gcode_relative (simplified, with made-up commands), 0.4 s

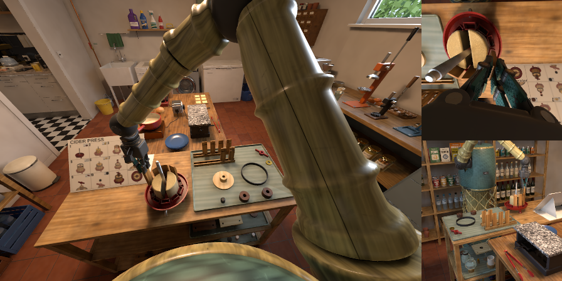R 588 234 236, -1 0 -100, 29 96 0, 8. Base. Head -8 40. Camera 135 -12 743, 76 -11 -64, -14 -99 0

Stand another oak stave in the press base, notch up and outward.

G91 G1 X0.1 Y0.2 Z-16.0 A0.0 B0.0 C0.0 S0.4
